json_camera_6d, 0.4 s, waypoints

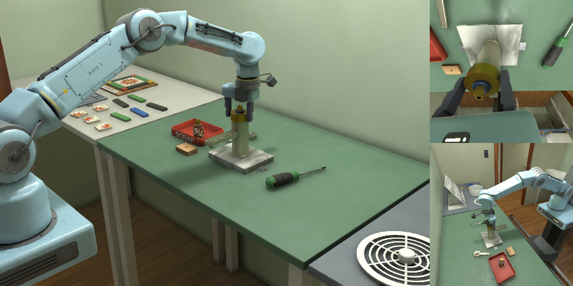R 94 -74 1441, 3 91 42, 79 23 -57, 62. Base. Camera 680, -4 -91 -42
{"arm": {"position": [0.094, -0.074, 1.441], "rotation": [0.614, -0.345, 0.710, 0.789, 0.234, -0.569], "gripper": 0.062}, "base": [0.000, 0.000, 0.000]}

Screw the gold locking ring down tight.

{"arm": {"position": [0.095, -0.076, 1.440], "rotation": [0.616, -0.347, 0.707, 0.787, 0.233, -0.571], "gripper": 0.062}, "base": [0.000, 0.000, 0.000]}
